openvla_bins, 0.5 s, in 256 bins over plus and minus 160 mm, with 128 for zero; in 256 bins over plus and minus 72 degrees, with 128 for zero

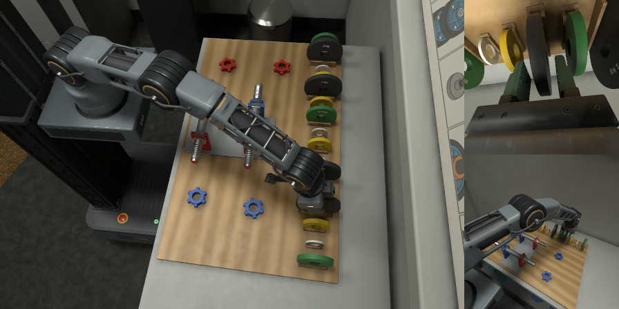R 215 117 939, 34 46 82, 14 -89 44, 38. Base. Camera 1006, -7 -46 -89

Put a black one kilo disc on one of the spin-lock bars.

128 127 129 128 128 128 0 128 128 128
